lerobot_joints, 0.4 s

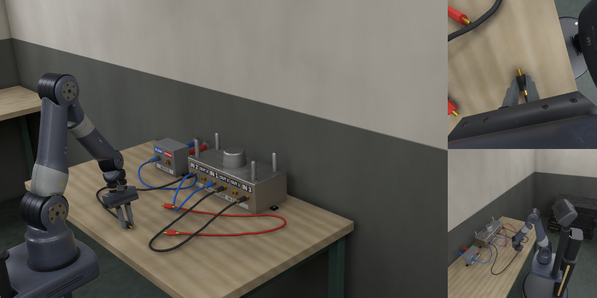R joints -8 25 121 -22 40 126, 339 -16 14, -4 -25 -97, -99 17 -1, 17. Torso joints 448. Base. Camera -655 -1455 938, 67 65 -36, 67 -74 -6
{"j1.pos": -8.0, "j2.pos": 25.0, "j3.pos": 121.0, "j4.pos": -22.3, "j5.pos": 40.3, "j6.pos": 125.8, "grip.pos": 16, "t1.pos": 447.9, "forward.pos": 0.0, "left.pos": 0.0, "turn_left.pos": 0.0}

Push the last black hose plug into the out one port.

{"j1.pos": -7.3, "j2.pos": 22.4, "j3.pos": 119.9, "j4.pos": -21.0, "j5.pos": 43.5, "j6.pos": 122.8, "grip.pos": 0, "t1.pos": 448.0, "forward.pos": 0.0, "left.pos": 0.0, "turn_left.pos": 0.0}
